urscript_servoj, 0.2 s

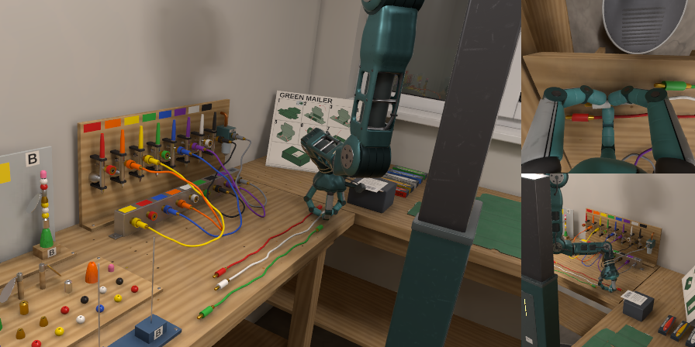R joints 45 -8 95 -39 -80 -98, 219 -236 851, 0 0 -100, 54 84 0, 9, tips 0 -12 135, 8 5 135, -15 9 136. Torso joints 836. Base. Camera -167 1000 1403, 42 -85 -32, -88 -47 10
servoj([0.7853, -0.1325, 1.6662, -0.6874, -1.4031, -1.7162])
rq_move(239)
set_thumb([0.000, -0.012, 0.135])
set_index([0.008, 0.005, 0.135])
set_middle([-0.015, 0.009, 0.136])
set_torso([0.836])
set_base([0.000, 0.000, 0.0000])

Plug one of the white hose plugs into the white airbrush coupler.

servoj([0.7835, -0.1283, 1.6502, -0.6890, -1.3950, -1.7069])
rq_move(255)
set_thumb([0.000, -0.005, 0.130])
set_index([-0.002, -0.001, 0.126])
set_middle([0.001, 0.000, 0.126])
set_base([0.000, 0.000, 0.0001])
